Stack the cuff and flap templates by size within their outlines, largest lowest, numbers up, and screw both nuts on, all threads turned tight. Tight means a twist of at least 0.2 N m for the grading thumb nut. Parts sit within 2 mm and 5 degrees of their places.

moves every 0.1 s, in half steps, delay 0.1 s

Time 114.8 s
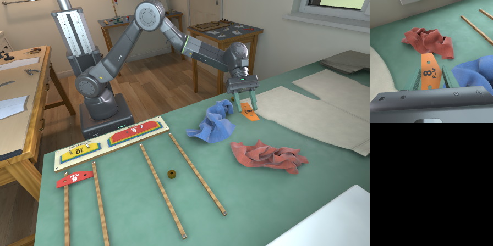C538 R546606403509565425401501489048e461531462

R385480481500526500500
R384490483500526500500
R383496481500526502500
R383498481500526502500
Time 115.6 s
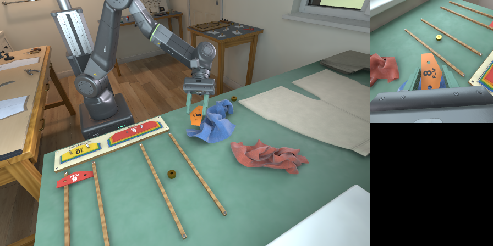C538 R497602394481566427403501526048e439511459

R384498483500526500500
R384500483500526500500
R384500483500526500500
R386498482498526500500
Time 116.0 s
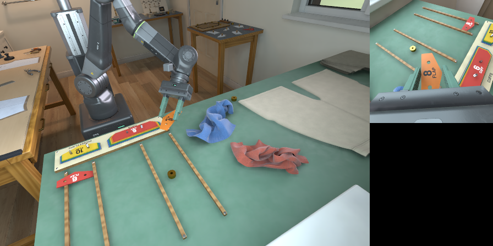C538 R472603390467566432410500544048e429504457

R386498484498524500500
R386498484500524502500
R384498485500526502500
R384498485500526500500
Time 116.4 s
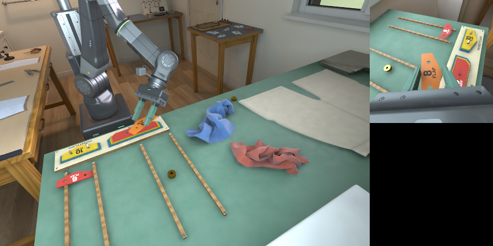C538 R447602387455565439420500560048e419500454

R386498484500526500500
R386500484500526500500
R386504484500524500500
R388506484500524500500
